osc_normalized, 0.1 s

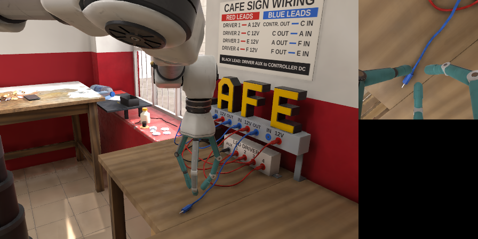R 443 -322 56, 0 0 -100, 27 -96 0, 24, tips 0 -18 200, 16 9 199, -16 9 200. Base. Camera 53 -809 433, 54 78 -30, 82 -57 0

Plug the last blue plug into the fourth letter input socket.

[-0.004, -0.002, -0.021, 0.000, 0.000, 0.000, 0.73, 0.000, 0.000, 0.000, 0.000, 0.000, 0.000, 0.000, 0.000, 0.000, 0.000, 0.000, 0.000]
